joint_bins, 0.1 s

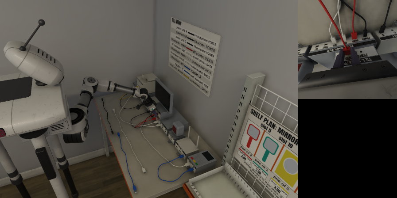R joints -71 105 110 92 -94 -46 -23, 816 265 904, 43 1 -90, -2 100 1, 20. Torso joints 661. Base. Camera 279 -862 1850, 33 77 -55, 92 -40 0

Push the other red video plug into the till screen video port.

129 127 128 127 128 128 129 0 128 128 128 128
